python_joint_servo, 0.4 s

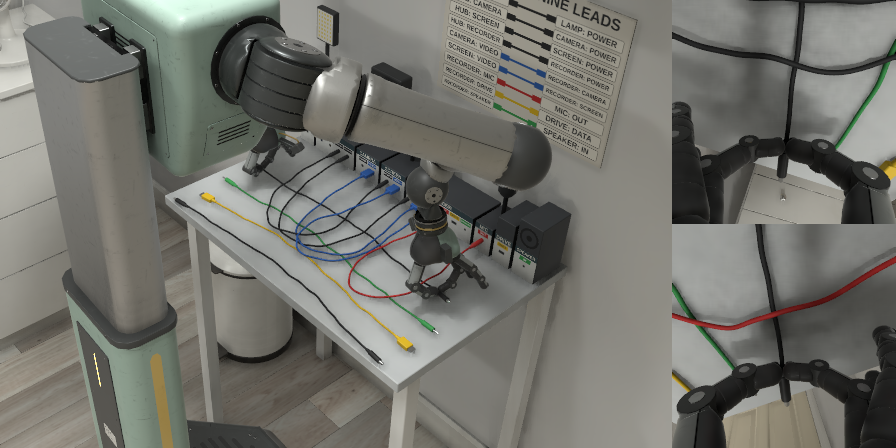R joints 69 41 -109 104 -71 -32 170, 412 -260 31, 5 -20 -98, 96 -25 10, 0, tips 0 -11 128, 23 86 141, 0 7 130, -23 86 141. L joints 68 46 -109 107 -71 -33 170, 392 291 31, 4 22 -98, -95 -29 -11, 0, tips 0 10 129, 23 -89 140, 0 -7 131, -23 -88 141. Torso joints 866. Base. Camera -555 -1086 1156, 51 60 -61, 77 -64 2
right.servo_j([1.197, 0.714, -1.902, 1.815, -1.240, -0.551, 2.960])
right.gripper.move(0.000)
right.move_thumb(0.000, -0.011, 0.128)
right.move_index(0.023, 0.086, 0.141)
right.move_middle(0.000, 0.007, 0.130)
right.move_ring(-0.023, 0.086, 0.141)
left.servo_j([1.180, 0.805, -1.906, 1.874, -1.231, -0.583, 2.970])
left.gripper.move(0.000)
left.move_thumb(0.000, 0.010, 0.129)
left.move_index(0.023, -0.089, 0.140)
left.move_middle(0.000, -0.007, 0.131)
left.move_ring(-0.023, -0.088, 0.141)
torso.move(0.866)
base.move(0.000, 0.000, 0.000)

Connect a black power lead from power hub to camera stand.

right.servo_j([1.209, 0.719, -1.893, 1.835, -1.267, -0.543, 2.979])
right.move_thumb(0.000, -0.006, 0.126)
right.move_index(0.023, 0.077, 0.145)
right.move_middle(0.000, -0.002, 0.125)
right.move_ring(-0.023, 0.078, 0.145)
left.servo_j([1.192, 0.810, -1.897, 1.893, -1.258, -0.575, 2.989])
left.move_thumb(0.000, 0.005, 0.126)
left.move_index(0.023, -0.087, 0.141)
left.move_middle(0.000, 0.003, 0.125)
left.move_ring(-0.023, -0.089, 0.140)
